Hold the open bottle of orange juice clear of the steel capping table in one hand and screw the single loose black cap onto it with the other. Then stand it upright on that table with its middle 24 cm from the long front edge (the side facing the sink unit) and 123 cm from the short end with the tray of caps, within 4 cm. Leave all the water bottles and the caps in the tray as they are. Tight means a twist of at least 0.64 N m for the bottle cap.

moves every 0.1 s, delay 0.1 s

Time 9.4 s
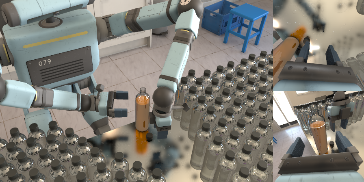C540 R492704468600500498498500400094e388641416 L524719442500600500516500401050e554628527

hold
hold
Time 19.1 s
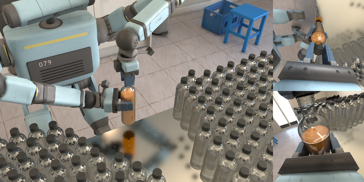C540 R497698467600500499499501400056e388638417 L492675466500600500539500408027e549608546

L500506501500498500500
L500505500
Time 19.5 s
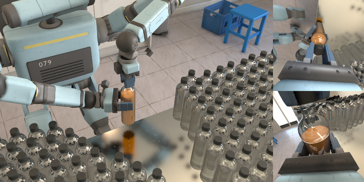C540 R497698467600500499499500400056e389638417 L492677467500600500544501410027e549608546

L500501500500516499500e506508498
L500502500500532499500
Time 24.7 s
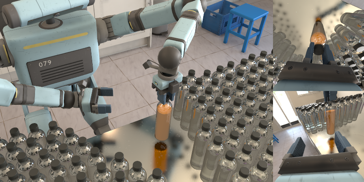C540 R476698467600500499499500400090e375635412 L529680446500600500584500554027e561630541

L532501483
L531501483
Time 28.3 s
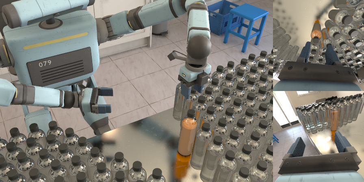C540 R476698467600500499499500400090e375635412 L548666441500600500584500554046e558625540

done
